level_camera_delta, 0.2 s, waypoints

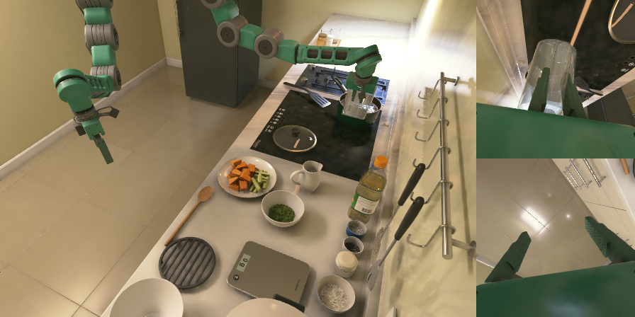R -448 690 807, 10 99 -2, 57 -7 -82, 104. L 507 708 1161, 17 93 31, -89 0 46, 21. Base. Camera 921, 0 67 75, 100 -1 0

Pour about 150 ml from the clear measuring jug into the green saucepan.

R500500500 L453508471536515477479 B500500500
